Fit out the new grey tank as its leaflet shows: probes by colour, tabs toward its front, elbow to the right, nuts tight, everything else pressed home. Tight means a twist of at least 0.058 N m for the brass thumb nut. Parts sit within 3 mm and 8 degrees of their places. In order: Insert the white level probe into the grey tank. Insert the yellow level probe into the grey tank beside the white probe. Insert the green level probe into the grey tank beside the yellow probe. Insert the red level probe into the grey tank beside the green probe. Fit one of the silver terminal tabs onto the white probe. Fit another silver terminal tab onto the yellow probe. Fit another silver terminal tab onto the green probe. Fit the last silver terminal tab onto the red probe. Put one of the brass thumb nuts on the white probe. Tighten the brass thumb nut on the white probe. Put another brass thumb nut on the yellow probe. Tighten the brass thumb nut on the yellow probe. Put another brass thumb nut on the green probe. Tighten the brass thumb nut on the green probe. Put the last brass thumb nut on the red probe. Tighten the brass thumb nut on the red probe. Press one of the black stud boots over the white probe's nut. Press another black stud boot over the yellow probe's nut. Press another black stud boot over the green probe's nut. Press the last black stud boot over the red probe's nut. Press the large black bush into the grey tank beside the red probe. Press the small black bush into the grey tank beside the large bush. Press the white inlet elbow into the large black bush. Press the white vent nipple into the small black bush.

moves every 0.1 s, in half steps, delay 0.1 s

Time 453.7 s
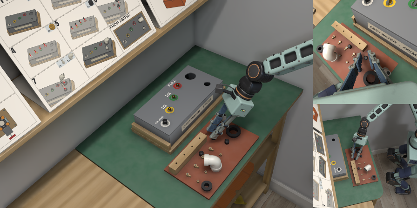C545 R525753462447584488479500598023e621642431

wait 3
R498504501
R497508499
R499514498
R500514500
R500514500
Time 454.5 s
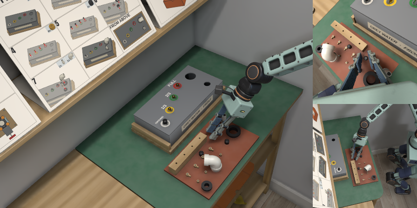C545 R524754462448584488479500598024e620643432

R500510500
R500508500
hold
hold
R500500500500500500477
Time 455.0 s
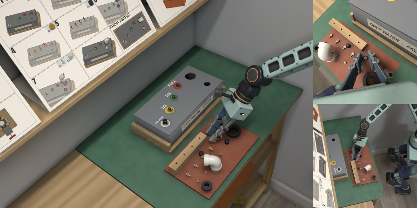C545 R524757462447584488479500598024e620644434

hold
hold
hold
hold
hold
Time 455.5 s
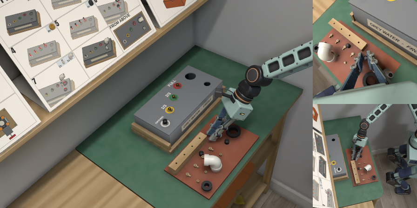C545 R524757462447584488479500598016e620644434

hold
hold
R503490501
R501474502
R492448506500506500500
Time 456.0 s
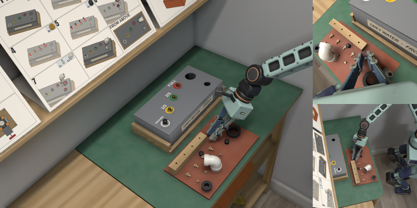C545 R525755462448584488479500598016e620643433

R479426511500514500500
R456414520500528500500
R435412531500542500500
R417430541499554498500
R407452547500562500500
